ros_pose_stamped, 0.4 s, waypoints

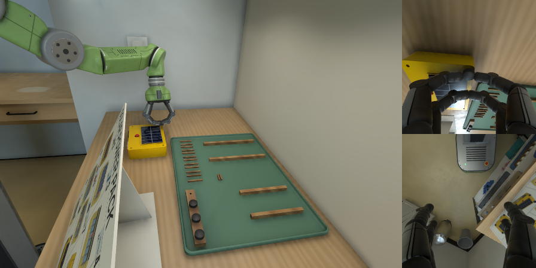R 378 -91 1057, 0 0 -100, 0 100 0, 126, tips 18 -74 147, 18 74 147, -18 74 147, -18 -74 147. L 131 630 849, 26 -14 -96, 49 87 1, 15, tips 18 14 131, 18 -17 131, -18 -6 131, -18 5 131. Base. Camera 743 175 1237, -58 65 -49, 73 68 5
right_pose: {position: {x: 0.3776, y: -0.0912, z: 1.0572}, orientation: {x: 0.000, y: -1.000, z: 0.000, w: 0.001}}
right_gripper: {position: 0.1261}
right_thumb: {thumb_x: 0.0184, thumb_y: -0.0739, thumb_z: 0.1467}
right_index: {index_x: 0.0184, index_y: 0.0737, index_z: 0.1467}
right_middle: {middle_x: -0.0184, middle_y: 0.0737, middle_z: 0.1467}
right_ring: {ring_x: -0.0184, ring_y: -0.0737, ring_z: 0.1467}
left_pose: {position: {x: 0.1305, y: 0.6300, z: 0.8495}, orientation: {x: 0.248, y: 0.957, z: -0.035, w: 0.144}}
left_gripper: {position: 0.0151}
left_thumb: {thumb_x: 0.0184, thumb_y: 0.0145, thumb_z: 0.1305}
left_index: {index_x: 0.0184, index_y: -0.0166, index_z: 0.1307}
left_middle: {middle_x: -0.0184, middle_y: -0.0057, middle_z: 0.1307}
left_ring: {ring_x: -0.0184, ring_y: 0.0055, ring_z: 0.1307}
base: {forward: 0.0000, left: 0.0000, turn_left: 0.000}

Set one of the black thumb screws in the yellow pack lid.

right_pose: {position: {x: 0.3773, y: -0.0911, z: 1.0573}, orientation: {x: 0.000, y: -1.000, z: 0.000, w: 0.000}}
right_ring: {ring_x: -0.0184, ring_y: -0.0736, ring_z: 0.1467}
left_pose: {position: {x: 0.1146, y: 0.6194, z: 0.8497}, orientation: {x: 0.649, y: 0.746, z: -0.096, w: 0.114}}
left_gripper: {position: 0.0002}
left_thumb: {thumb_x: 0.0184, thumb_y: 0.0068, thumb_z: 0.1264}
left_index: {index_x: 0.0184, index_y: -0.0030, index_z: 0.1242}
left_middle: {middle_x: -0.0184, middle_y: 0.0062, middle_z: 0.1236}
left_ring: {ring_x: -0.0184, ring_y: -0.0064, ring_z: 0.1236}
base: {forward: -0.0001, left: -0.0005, turn_left: 0.000}
